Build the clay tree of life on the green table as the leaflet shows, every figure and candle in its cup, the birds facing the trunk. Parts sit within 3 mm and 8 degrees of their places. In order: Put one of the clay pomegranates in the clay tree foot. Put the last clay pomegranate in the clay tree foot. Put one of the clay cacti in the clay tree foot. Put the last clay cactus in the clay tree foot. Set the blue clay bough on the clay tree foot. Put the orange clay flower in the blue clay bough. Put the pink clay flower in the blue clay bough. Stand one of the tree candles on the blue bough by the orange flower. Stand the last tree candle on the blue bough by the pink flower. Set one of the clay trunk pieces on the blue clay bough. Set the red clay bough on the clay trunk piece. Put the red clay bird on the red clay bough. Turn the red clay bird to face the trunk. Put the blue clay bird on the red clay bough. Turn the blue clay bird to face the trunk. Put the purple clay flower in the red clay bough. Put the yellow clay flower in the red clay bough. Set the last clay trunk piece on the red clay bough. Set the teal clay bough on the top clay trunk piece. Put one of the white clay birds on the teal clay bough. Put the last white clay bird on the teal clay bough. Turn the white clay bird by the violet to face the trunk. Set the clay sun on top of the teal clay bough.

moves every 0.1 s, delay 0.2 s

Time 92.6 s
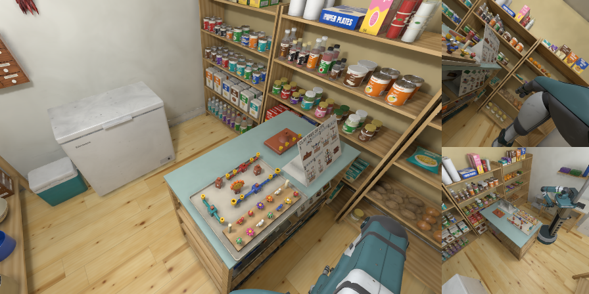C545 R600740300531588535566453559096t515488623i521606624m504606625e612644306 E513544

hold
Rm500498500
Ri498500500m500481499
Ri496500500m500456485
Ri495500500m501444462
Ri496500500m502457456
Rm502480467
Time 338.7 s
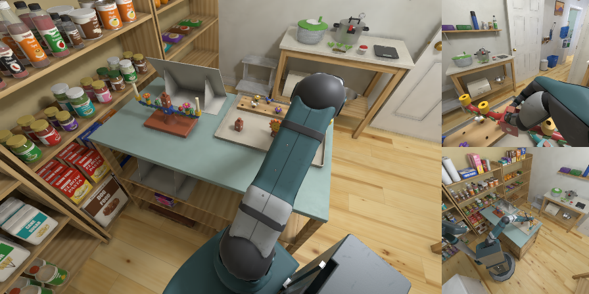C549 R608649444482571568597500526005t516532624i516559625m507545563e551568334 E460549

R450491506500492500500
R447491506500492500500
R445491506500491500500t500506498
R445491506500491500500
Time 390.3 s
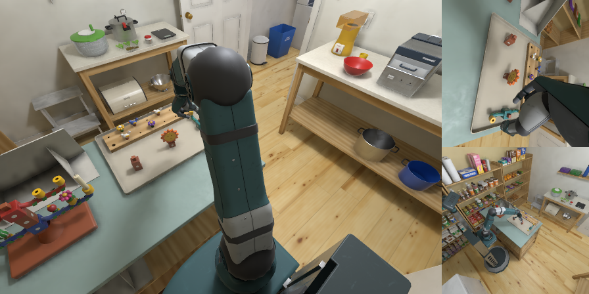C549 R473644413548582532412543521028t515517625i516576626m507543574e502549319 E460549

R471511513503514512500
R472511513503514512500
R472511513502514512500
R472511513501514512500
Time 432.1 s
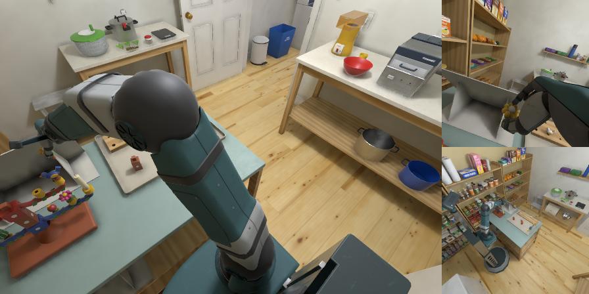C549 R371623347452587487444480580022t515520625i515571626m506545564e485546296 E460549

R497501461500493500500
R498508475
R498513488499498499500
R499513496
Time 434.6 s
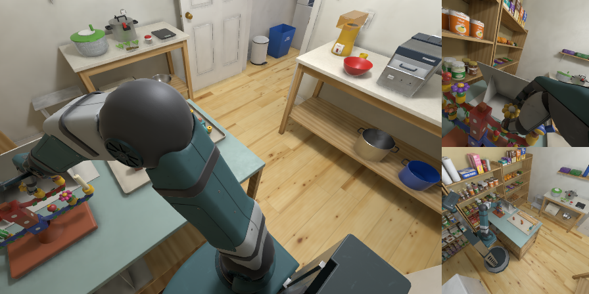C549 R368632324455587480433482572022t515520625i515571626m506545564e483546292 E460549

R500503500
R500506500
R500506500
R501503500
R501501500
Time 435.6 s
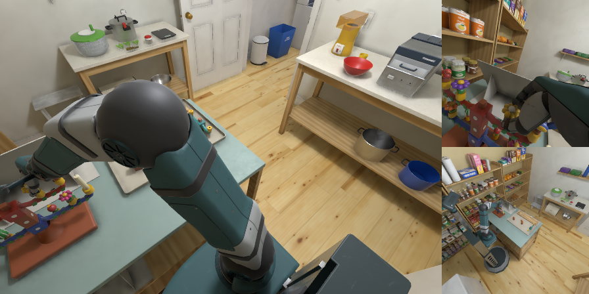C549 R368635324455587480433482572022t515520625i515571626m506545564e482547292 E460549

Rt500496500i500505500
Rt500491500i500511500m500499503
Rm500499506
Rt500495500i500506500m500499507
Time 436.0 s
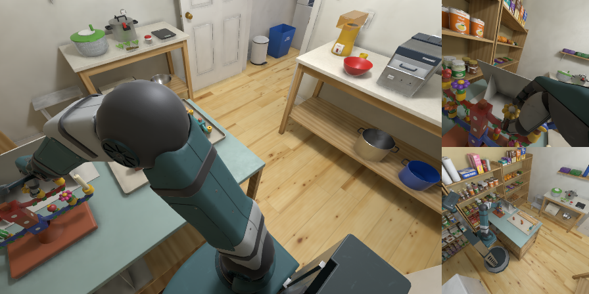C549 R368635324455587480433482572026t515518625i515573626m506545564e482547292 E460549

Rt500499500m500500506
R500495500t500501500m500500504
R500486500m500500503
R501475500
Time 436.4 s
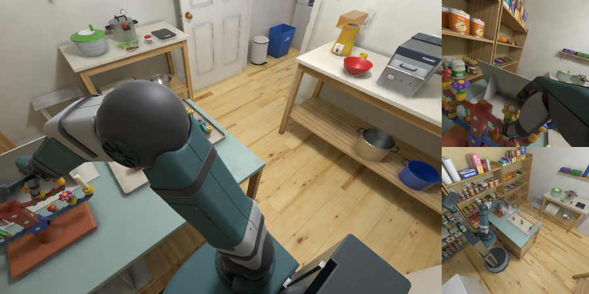C549 R368634324455587480433482572037t515511625i515582626m506543572e482547292 E460549

R501465500
R507464505500501499500
R519470512500502497500
R531486519501504496500
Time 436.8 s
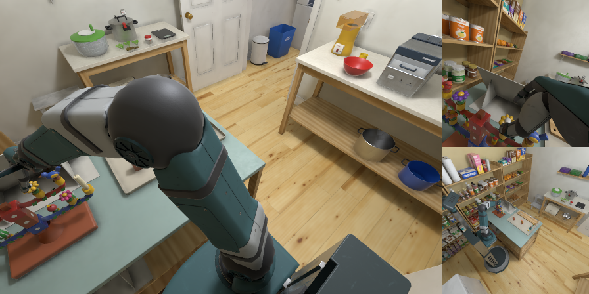C549 R368623324455587480433482572036t515512625i515582626m506543574e487545290 E460549

R538507524501505496500
R539524525501505495500
R538531525501506495500
R536533527500506495500
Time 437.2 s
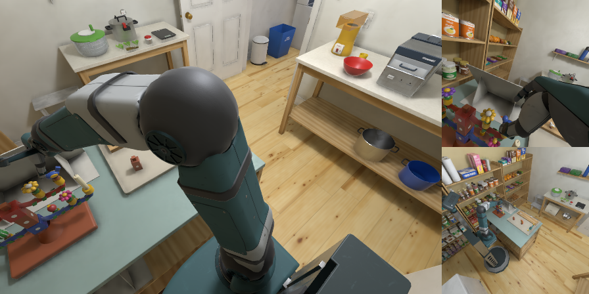C549 R381620332459589483436485575036t515512625i515582626m506543574e496541289 E460549

R534534529500506495500
R531534532500506495500
R528535535500507495500
R525535537500507495500
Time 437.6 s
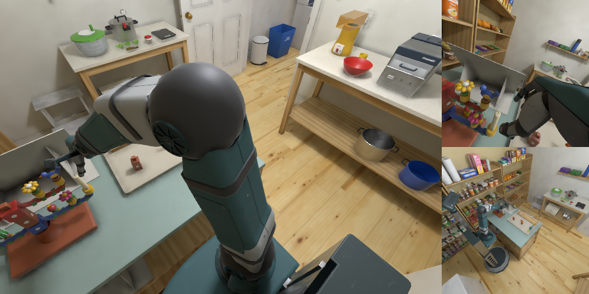C549 R394633341463592486441488580036t515512625i515582626m506543574e497541291 E460549

R521535540500506495500
R517534542500506495500
R513534544499506495500
R511534544499506495500
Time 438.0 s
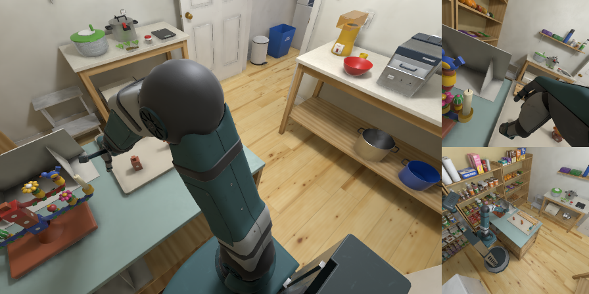C549 R405650358469595490449493586036t515512625i515582626m506543574e492544299 E460549

R510534544499505496500
R508531541500504496500
R507527536500504497500
R506521528500503498500
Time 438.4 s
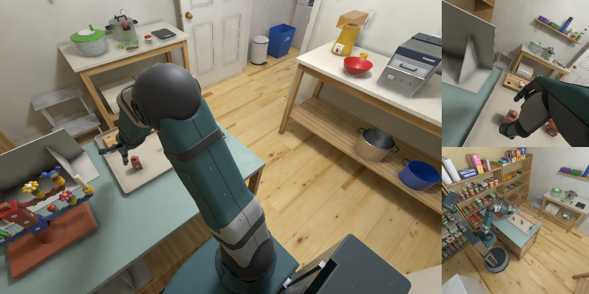C549 R409662374474596490455498589036t515512625i515582626m506543574e484552311 E460549

R505515520500502498500
R503511513
R502508507
R501506503
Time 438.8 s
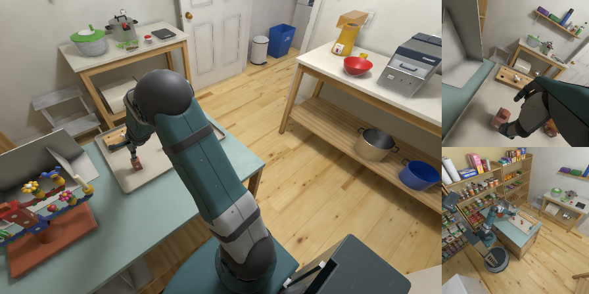C549 R411672385478597490459500591036t515512625i515582626m506543574e480559321 E460549

R501503501
hold
R501501500
hold
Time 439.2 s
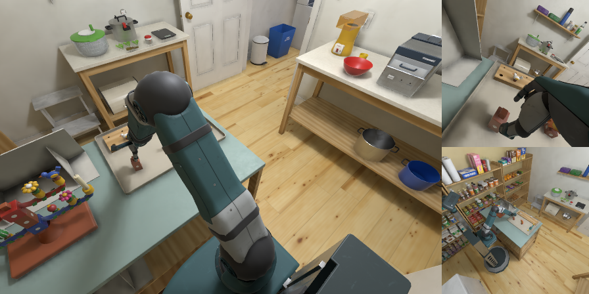C549 R412675388478597490459500591036t515512625i515582626m506543574e479561323 E460549

R500500500
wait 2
R498510499t500503500i500497500
R496520498t500507499i500493499m500500497
R494523497500499500500t500502500i500497500m500501500
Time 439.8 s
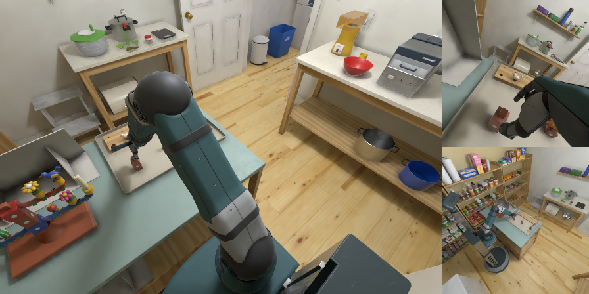C549 R412675388478597490459500591036t515512625i515582626m506543574e479561323 E460549

R495520498t500498500i500502500m500500501
R497514499
R498509499
R499504499500500500500
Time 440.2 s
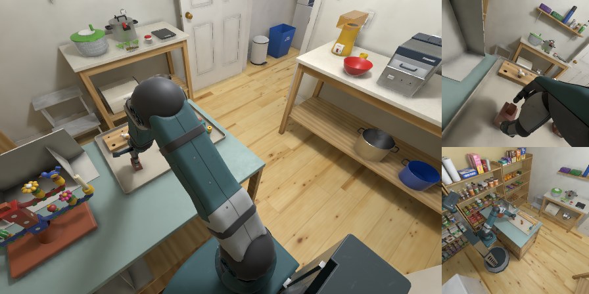C549 R410683387478597490458500591031t515515624i515579625m506544573e475565326 E460549

hold
hold
Rt500505500i500495500
hold
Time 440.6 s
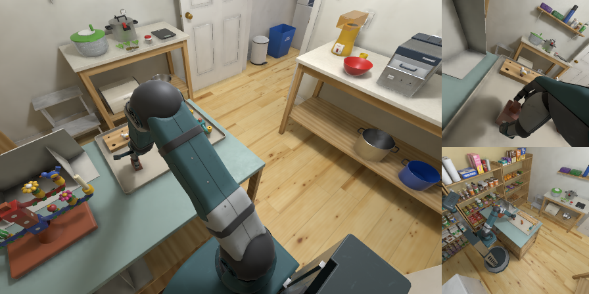C549 R409686386478597490458500591035t515512624i515581625m506543574e474567327 E460549

Rt500505500i500495500
Rt500504500i500495500
Rt500504500i500495500
Rt500504500i500495500
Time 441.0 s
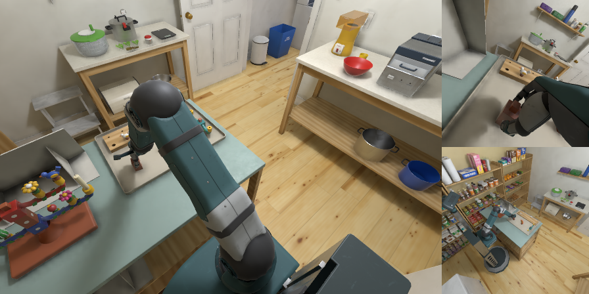C549 R409686386478597490458500591028t515517624i515576625m506543574e474567327 E460549

Rt500504500i500495500
Rt500504500i500495500
Rt500504500i500495500
Rt500505500i500499500
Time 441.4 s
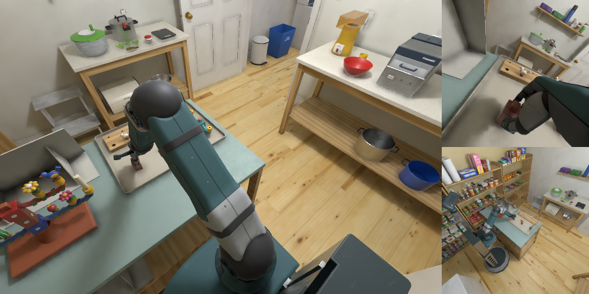C549 R409686386478597490458500591020t516521625i515571626m506543574e474567326 E460549

Rt499502499i500497499
Rt500505499i501493499m500500498
Rt500506498i501491498m500500497
R500494500t501507498m500500497
R500486500t501508498i501492498m500500497
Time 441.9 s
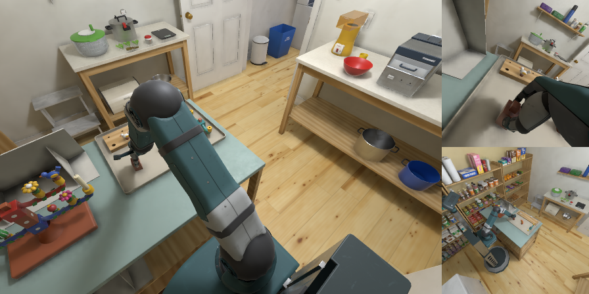C549 R409686386478597490458500591018t515523624i515569625m506543574e474567327 E460549

R502478501t501508499m500500497
R507474502500501500500m500500497
R517472506500503500500
R528473509500505500500m500500497
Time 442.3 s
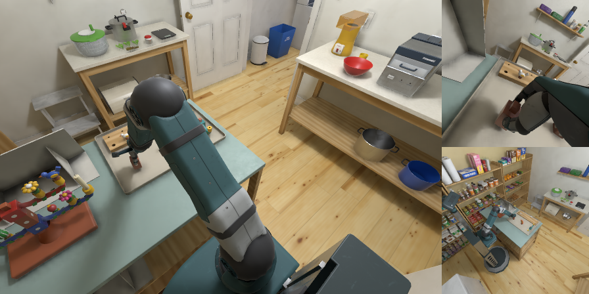C549 R410681386478597490458500591017t515523624i515568625m507543570e476564325 E460549

R536473511500507500500
R542474513499508500500
R545475515500509500500m500500497
R547477516500509500500
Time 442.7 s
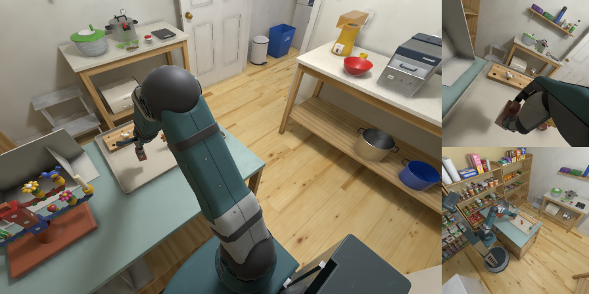C549 R420669390477597492464500593017t515523624i515568625m507543567e484556321 E460549

R548478516500509499500
R548478516499510499500m500501499
R548478516499510500500
R548478516500510500500
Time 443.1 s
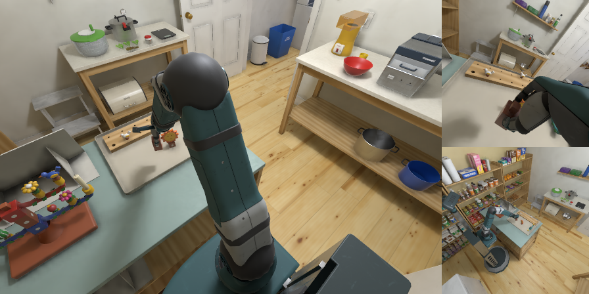C549 R439659396476597495477500597017t515523624i515568625m507543564e495550316 E460549

R549478516500510499500
R549479516500510499500
R549479516500510500500
R549478516500510500500
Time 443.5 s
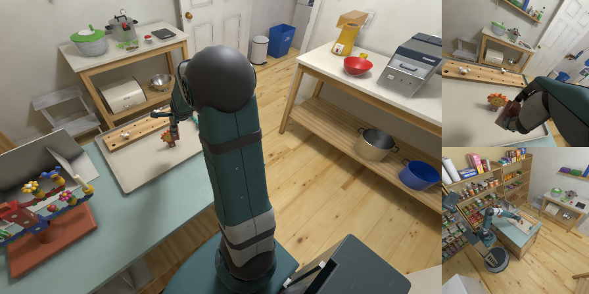C549 R458650402475597498492500600018t515523624i515568625m507544564e504545311 E460549

R549478516500510499500
R549478516500510499500
R546479515500510500500
R543481514500509500500
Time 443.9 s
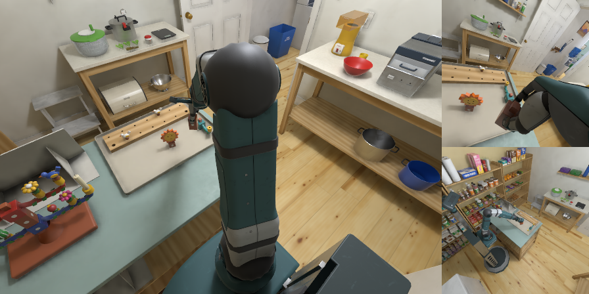C549 R475642408475597501505500600018t515523624i515568625m507544564e510543307 E460549

R536484511500507500500
R529488509500506499500
R521491507500504500500
R513495504500502500500
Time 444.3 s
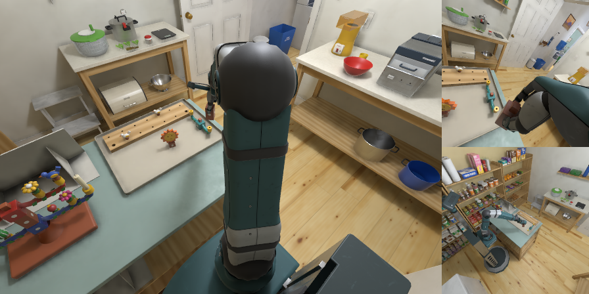C549 R493634414476597504519500598018t515523624i515568625m507544564e514542305 E460549

R507498502
hold
R501499500500500500500
hold
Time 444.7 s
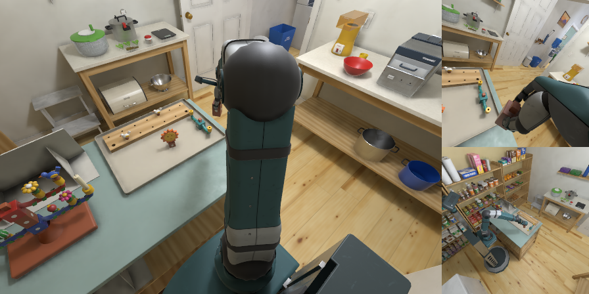C549 R500631416476597505524501597018t515523624i515568625m507544564e515542305 E460549

hold
B499500505
B496500513
B493500524
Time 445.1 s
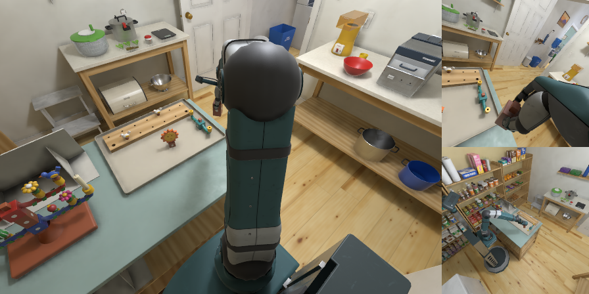C549 R501631416476597505524501597018t515523624i515568625m507544564e515542305 E460549

R500499499 B490500533
B487500542
B484499550
R500499499 B482499558
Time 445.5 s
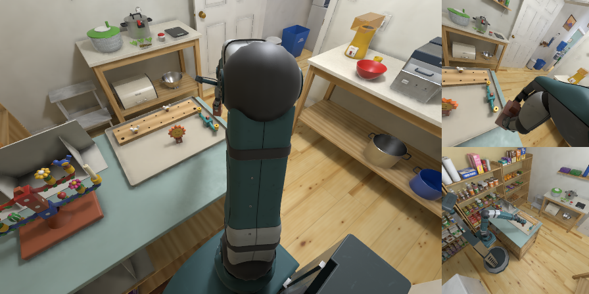C549 R501631416476597505524501597018t515523624i515568625m507544564e516542306 E460549

R499499499 B480499564
B478499570
B477498576
B476498580
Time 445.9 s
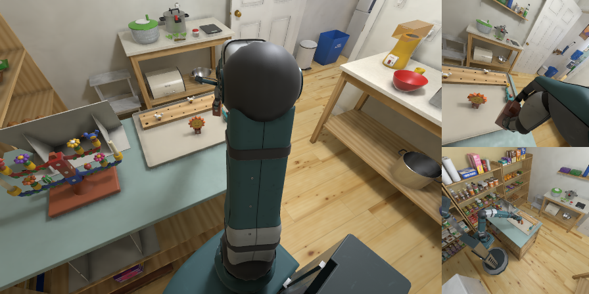C549 R500631416476597505524501597018t515523624i515568625m507544564e516542306 E460549

B475498581
R500500500 B474498582
B474498583
B474498583
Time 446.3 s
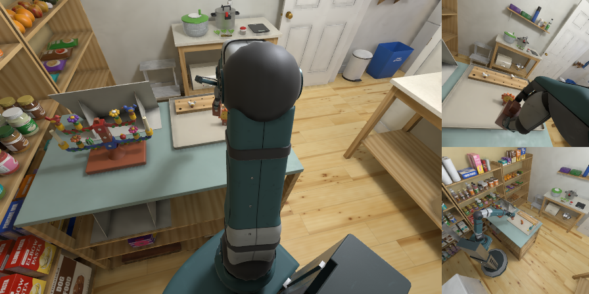C549 R500631416476597505524501597018t515523624i515568625m507544564e516542305 E460549

B475498581
B476498578
B478498573
Rt502508499 B479498567
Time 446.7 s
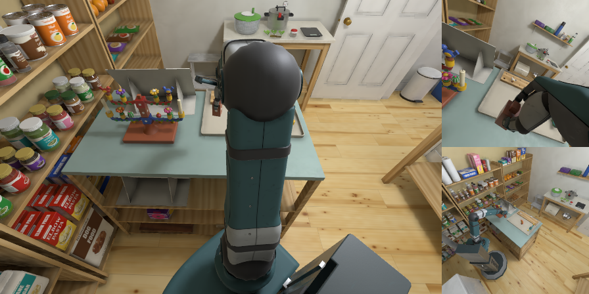C549 R500631416476597505524501597018t515523624i515568625m507544564e516542307 E460549

B481498561
B483499554
R500499500 B485499546
B488499538
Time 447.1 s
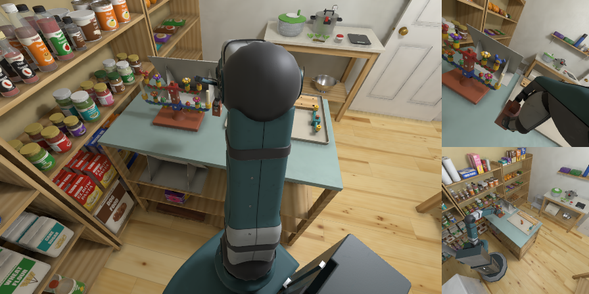C549 R500631416476597505524501597018t517523625i515568625m507544564e516542306 E460549

B491499530
R500500501 B494499520
B497499510
R501500500 B503499503
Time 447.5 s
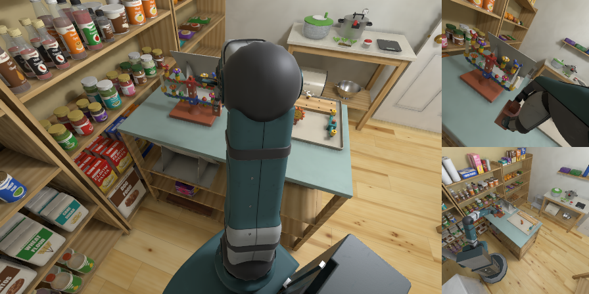C549 R500631416476597505524500597018t517523625i515568625m507544564e515542306 E460549

B513499501
B525499502
R498501502500500500500 B538500505
B548500506
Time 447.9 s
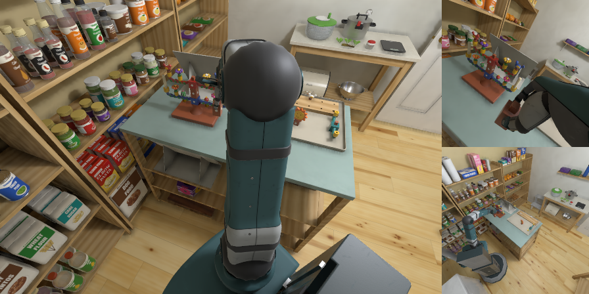C549 R500631416476597506524500597018t517523625i515568625m507544564e515542306 E460549

B556500505
Rt500508498 B562500504
B566500505
B566500504
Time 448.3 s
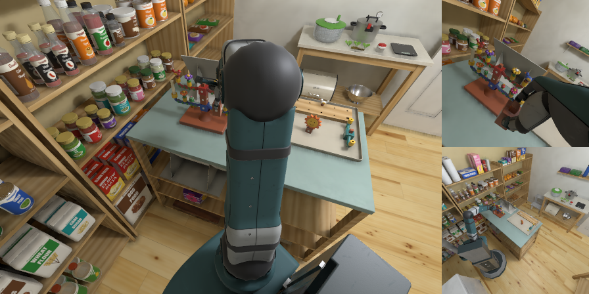C549 R501631416476597506524500597018t517523625i515568625m507544564e517542303 E460549

B563501504
B558501504
B551501503
B541501501
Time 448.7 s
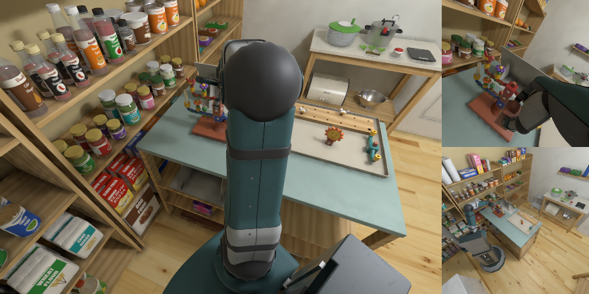C549 R501631416476597505524500597018t516523624i515568625m507544564e518542302 E460549

B529501500
B517500499
hold
hold
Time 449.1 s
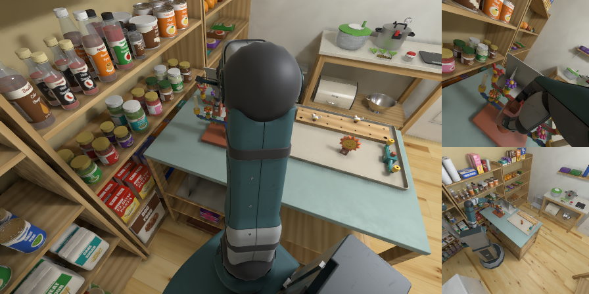C549 R501631416476597505524500597018t516523624i515568625m507544564e516542304 E460549

hold
hold
hold
R506495507500502500500 B500500500
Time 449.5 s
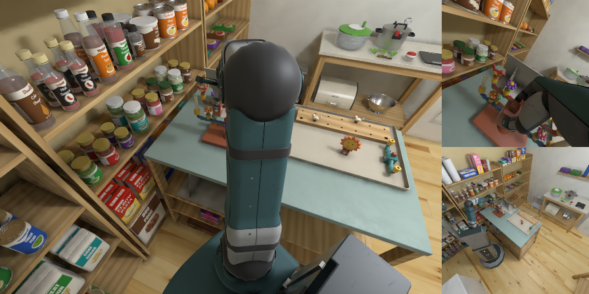C549 R501631416476597506524500597018t516523624i515568625m507544564e515542305 E460549

R514489514500503500500
R520484521500505500500
R524481525500506501500
R524481524500506501500
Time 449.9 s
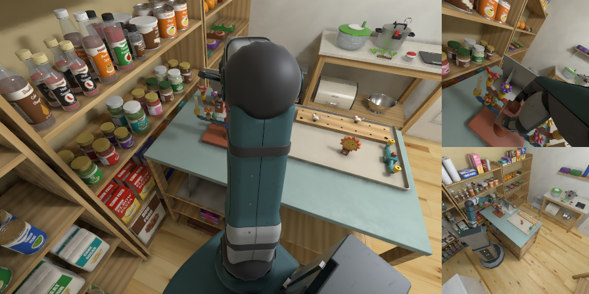C549 R504628420476597506527500596018t516523624i515568625m507544564e516542307 E460549

R522485522500505500500t499508499
R517491517500503500500
R512495512500502500500
R507500506
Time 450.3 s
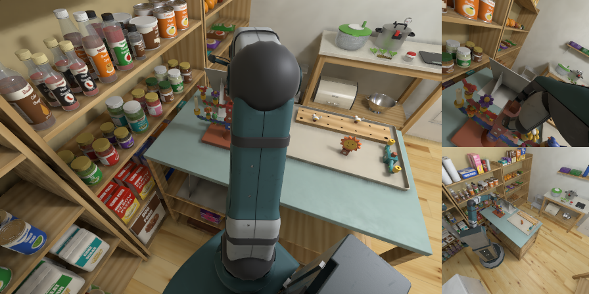C549 R513621430476597508534501594018t516523624i515568625m507544564e518545312 E460549

R503503502501501500500
R501504500
R500503500
R500502500
